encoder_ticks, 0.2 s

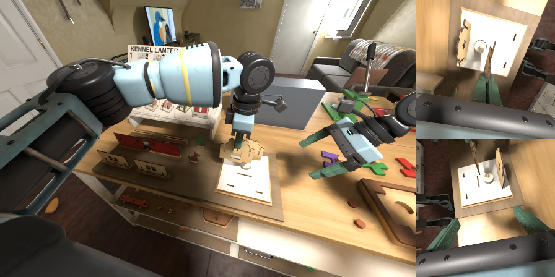R joints 120 53 -82 97 116 -74 -48, 538 -192 957, 0 57 -82, 100 0 0, 110. L joints 132 11 -91 80 101 -93 -21, 537 12 963, 0 0 -100, -100 0 0, 3. Torso joints 356. Base. Head 15 42. Camera 212 22 1264, 72 19 -67, 26 -97 0
3415,2649,1112,3148,3366,1210,1497,110,3548,2176,1010,2960,3192,993,1811,3,356,0,0,2048,2219,2526

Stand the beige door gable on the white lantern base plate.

3415,2649,1112,3148,3366,1210,1498,110,3531,2120,1012,2941,3179,1005,1847,0,356,0,0,2048,2219,2526
